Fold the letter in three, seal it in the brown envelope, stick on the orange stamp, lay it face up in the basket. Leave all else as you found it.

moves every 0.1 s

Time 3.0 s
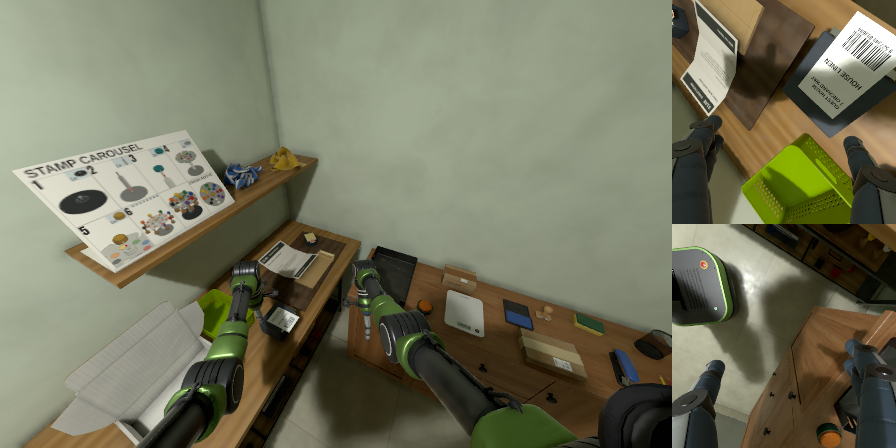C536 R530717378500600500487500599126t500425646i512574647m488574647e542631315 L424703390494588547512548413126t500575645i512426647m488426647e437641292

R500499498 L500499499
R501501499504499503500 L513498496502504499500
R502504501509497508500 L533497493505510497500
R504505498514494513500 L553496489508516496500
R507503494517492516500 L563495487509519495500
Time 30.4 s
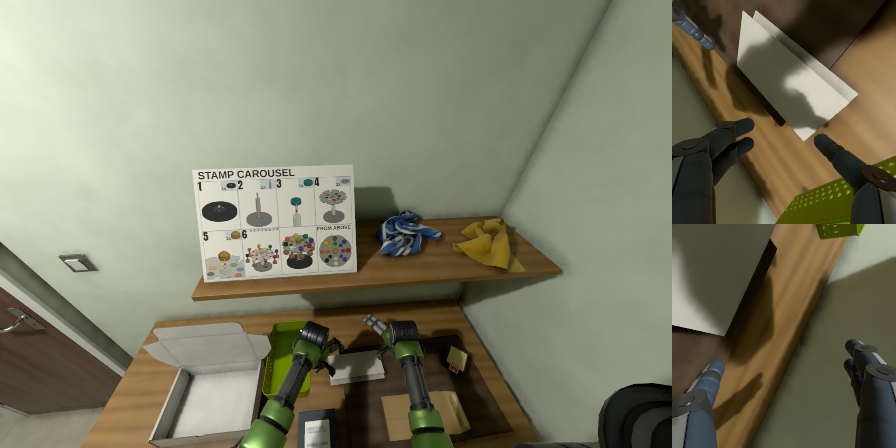C536 R544722367465567565447428546126t500425645i512574647m488574647e555665253 L498730349543583535436556447065t500542645i512460647m488460647e456661258

R514489504507524506500
R515489503507524506500
R516490501507525507500
R516490500507525507500
R516491499506525507500
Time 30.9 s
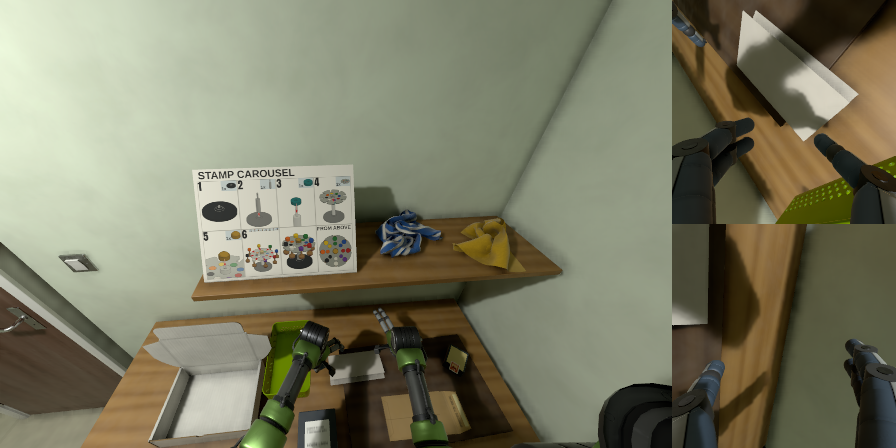C536 R550719369482559579468421552126t500425645i512574647m488574647e555665248 L498730349543583535436556447065t500542645i512460647m488460647e456661258

R517492496505524508500
R517492495505524508500
R517493493505524509500
R517494492505524509500
R516495490505524509500
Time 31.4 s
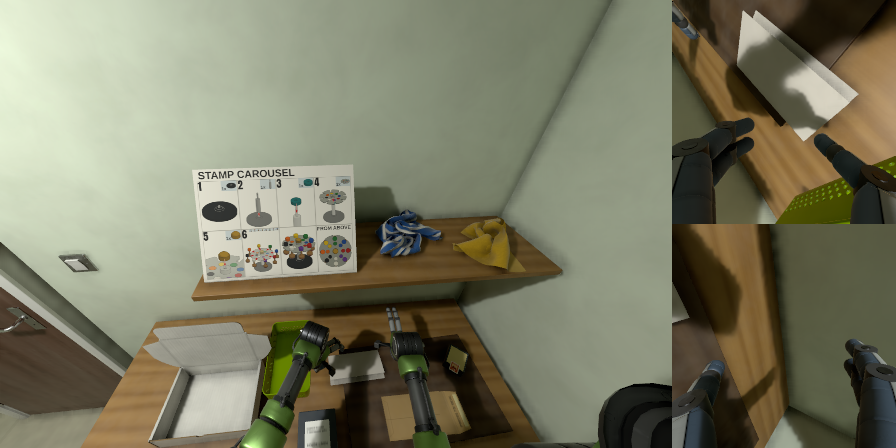C536 R558715368506552585498415552126t500425645i512574647m488574647e555665243 L498730349543583535436556447065t500542645i512460647m488460647e456661258

R516495489505524510500
R516497487504524510500
R515498486504524511500
R515499486504524511500
R514500485504523511500
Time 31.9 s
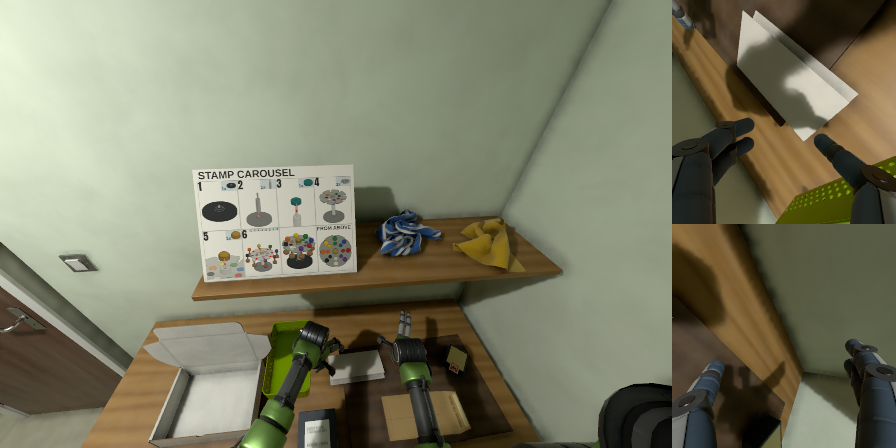C536 R565714364527549583527414543126t500425645i512574647m488574647e555665239 L498730349543583535436556447065t500542645i512460647m488460647e456661258

R513501483503523511500
R513501483503523511500
R512502481503523512500
R511504481503523512500
R509505480503523512500
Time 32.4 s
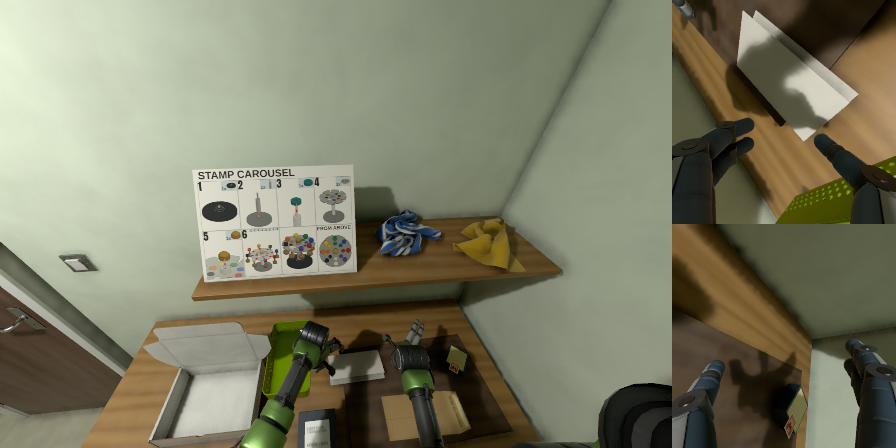C536 R570715357544552573552419527126t500425645i512574647m488574647e555665234 L498730349543583535436556447065t500542645i512460647m488460647e456661258

R508505480503523513500
R507505479503523513500
R507506478503522513500
R506506478503522513500
R504508478502522513500
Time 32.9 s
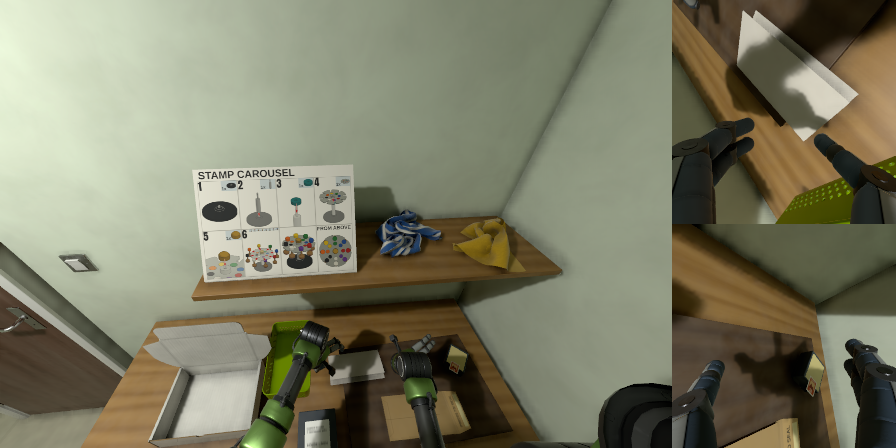C536 R574718349555558560570429504126t500425645i512574647m488574647e555664230 L498730349543583535436556447065t500542645i512460647m488460647e456661258

R503508478502522514500
R502508478502522514500
R501509478502522514500
R500509478502522514500
R499510478502522514500
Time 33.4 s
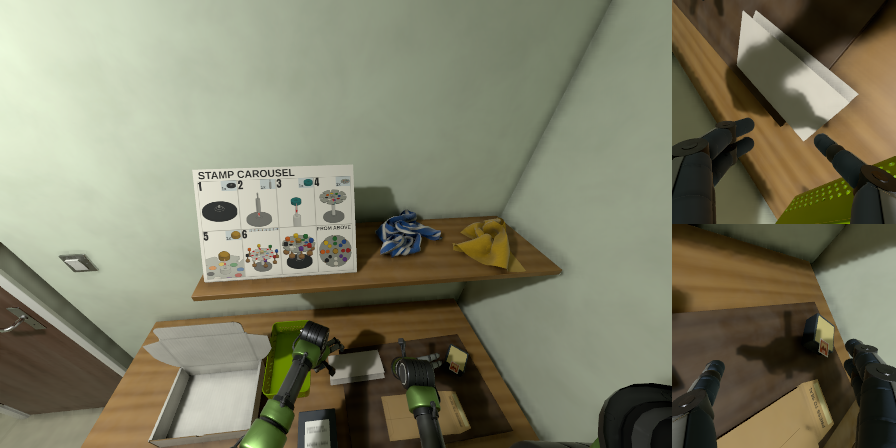C536 R575722340559568544580444479126t500425645i512574647m488574647e554664226 L498730349543583535436556447065t500542645i512460647m488460647e456661258

R498509478502522514500
R496510477502522514500
R495510478502522514500
R494510478502522514500
R494510479502522515500
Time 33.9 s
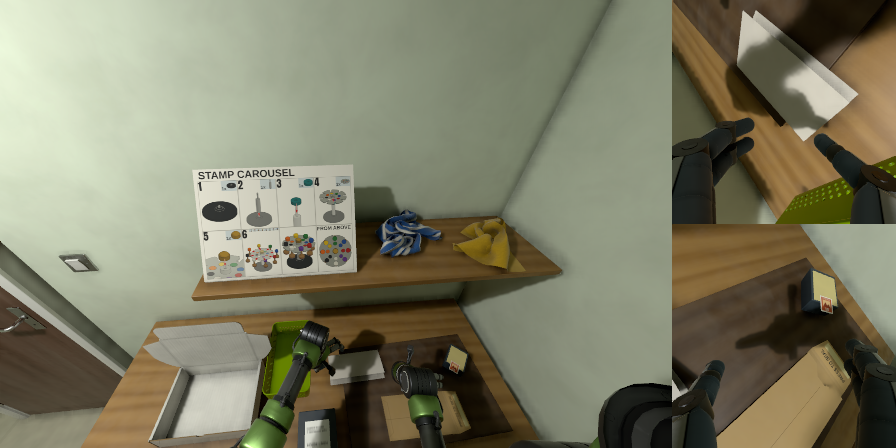C536 R574726331555578528579461453126t500425645i512574647m488574647e554663222 L498730349543583535436556447065t500542645i512460647m488460647e456661258

R493510479501521515500
R492510480501521515500
R492509480501521514500
R491509481501522514500
R490509481501522514500
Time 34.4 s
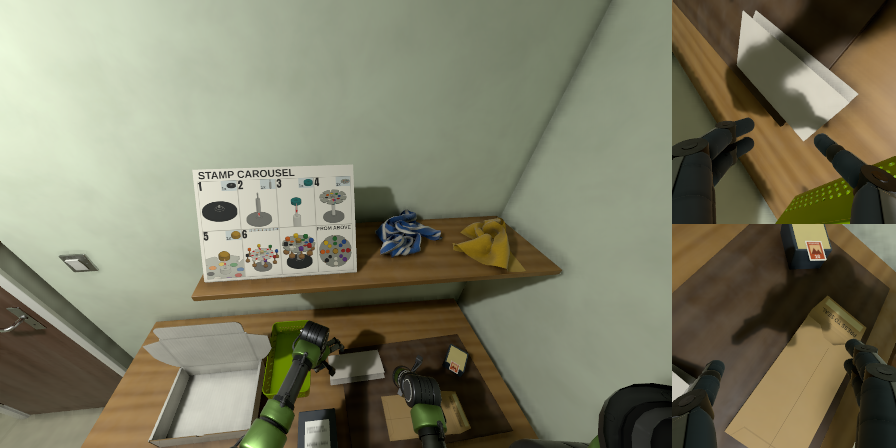C536 R571730324546587516570475433126t500425645i512574647m488574647e554662218 L498730349543583535436556447065t500542645i512460647m488460647e456661258

R489509482501522515500
R489509482501521515500
R489508482501521515500
R488508483501522514500
R488507484501522514500
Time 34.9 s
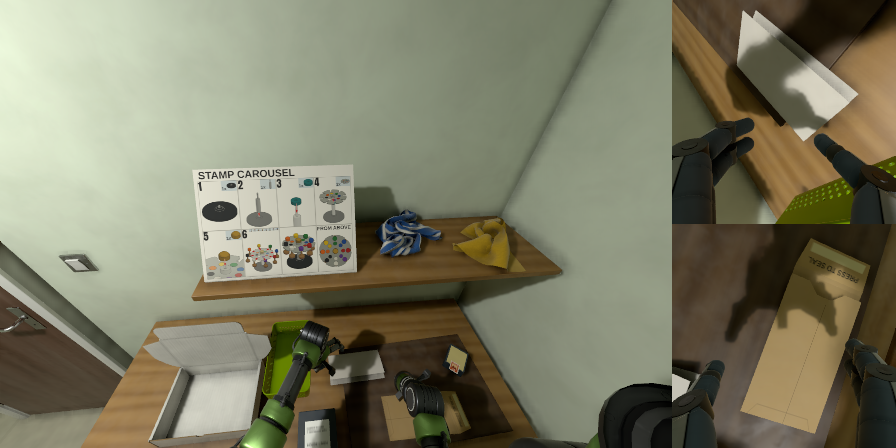C536 R566734317530595505551489414126t500425645i512574647m488574647e553660214 L498730349543583535436556447065t500542645i512460647m488460647e456661258

R487508484501522514500
R488507485500520514500
R491505489500515510500
hold
hold
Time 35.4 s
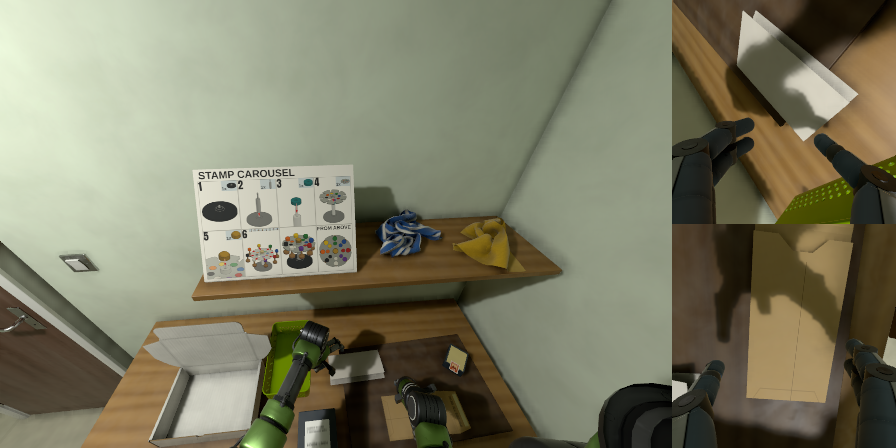C536 R562737311513599500526496404126t500425645i512574647m488574647e552659211 L498730349543583535436556447065t500542645i512460647m488460647e456661259

hold
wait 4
R501500499
hold
hold
hold
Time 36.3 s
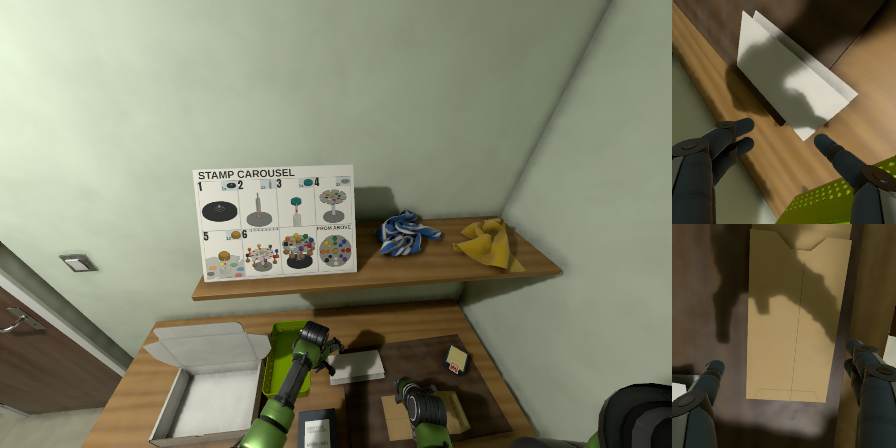C536 R562737311513599499526496403126t500425645i512574647m488574647e552659211 L498730349543583535436556447065t500542645i512460647m488460647e456661258

hold
R495501496500507505500
R492503492500513509500
R490504490500516511500
R492503491500514509500
R494502494501509506500
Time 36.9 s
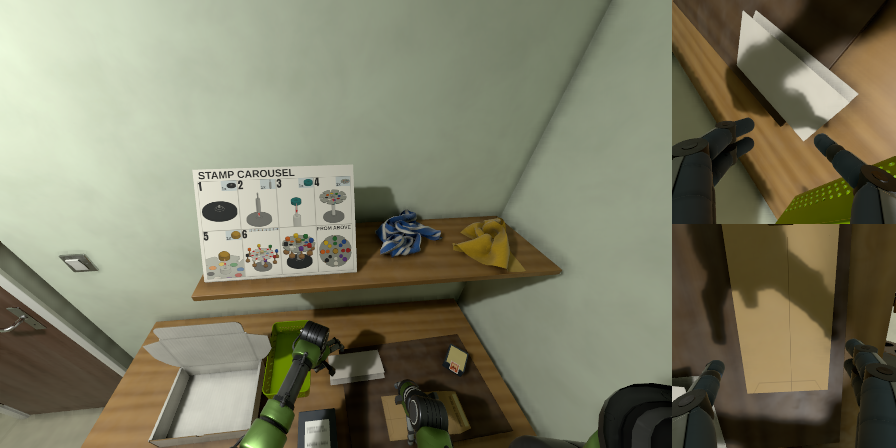C536 R559739309503600498512498401126t500425645i512574647m488574647e551659210 L498730349543583535436556447065t500542645i512460647m488460647e456661258

hold
hold
hold
hold
R500501499 L514508499
R499503499 L526517499
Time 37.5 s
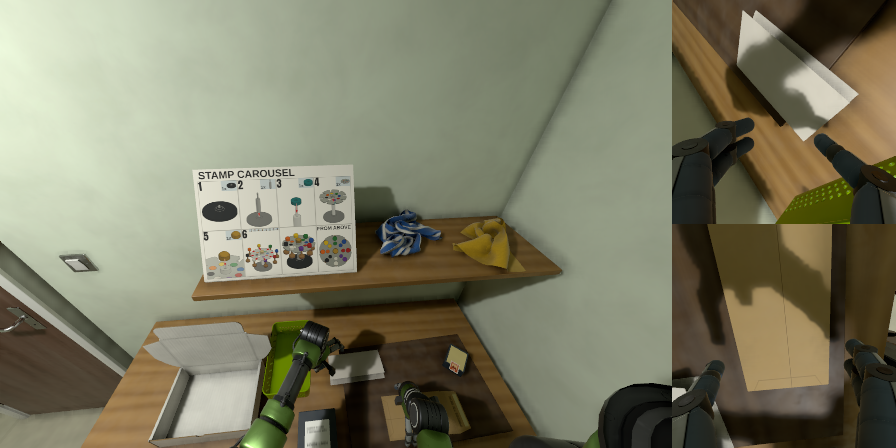C536 R558739308500600499508499400126t500425645i512574647m488574647e551658209 L498730349543583535436556447065t500542645i512460647m488460647e456661259

R499507499 L527522499
R499512499 L518521500
R500516499 L507517499
R499516499 L501513500501500500500
R499511499 L499508499
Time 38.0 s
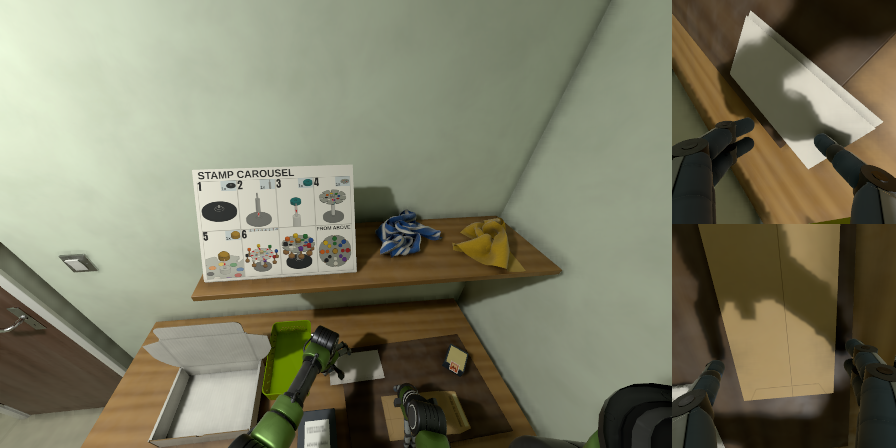C536 R558744308500600499508499400126t500425645i512574647m488574647e551659210 L505739349543583536436556447065t500542645i512460647m488460647e459659262

R499506499
hold
hold
hold
Rt500509500i500492500m500492500
Rt500513500i500488500m500488500
